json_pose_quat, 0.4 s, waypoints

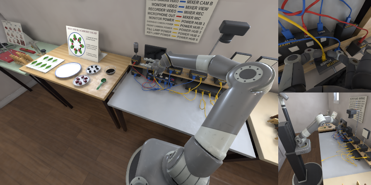R 743 251 117, 48 38 -79, 9 88 47, 13, tips 0 -19 158, 30 125 157, 0 17 160, -30 124 157. Base. Head 16 52. Camera 12 178 700, 59 17 -79, 28 -96 0
{"arm": {"position": [0.743, 0.251, 0.117], "rotation": [0.233, 0.104, 0.940, 0.226], "gripper": 0.013, "thumb": [0.000, -0.019, 0.158], "index": [0.030, 0.125, 0.157], "middle": [0.000, 0.017, 0.160], "ring": [-0.030, 0.124, 0.157]}, "base": [0.000, 0.000, 0.000], "head": [0.281, 0.906]}

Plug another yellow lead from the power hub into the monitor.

{"arm": {"position": [0.742, 0.249, 0.120], "gripper": 0.001, "thumb": [0.000, -0.012, 0.158], "middle": [0.000, 0.010, 0.160]}, "head": [0.282, 0.906]}
